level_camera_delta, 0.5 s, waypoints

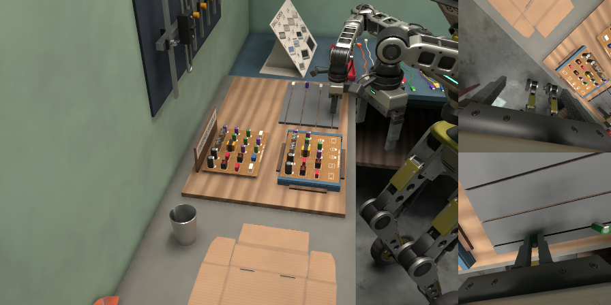R 356 859 1388, 0 100 0, 22 0 98, 13. L 316 579 834, 0 100 0, -32 0 95, 110. Base. Camera 905, -2 60 80, 100 3 0

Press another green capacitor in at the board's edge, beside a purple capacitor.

R492471483500500500487 L500500500 B500500500
